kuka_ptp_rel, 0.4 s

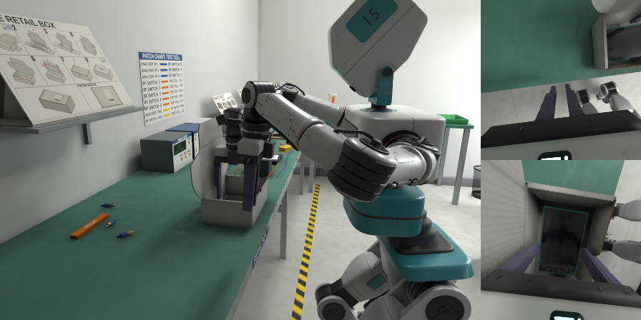R joints 112 8 -110 78 -65 79 -18, 488 -8 51, 0 0 -100, -99 14 0, 108. L joints 106 58 -81 110 -77 104 -134, 421 265 142, 9 -2 -100, -14 -99 1, 23. Torso joints 225. Base. Camera 351 1033 461, 11 -96 -26, -99 -12 -1

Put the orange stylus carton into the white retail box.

R: PTP_REL {A1 5.99, A2 2.22, A3 4.31, A4 -1.03, A5 3.88, A6 7.79, A7 -1.57}
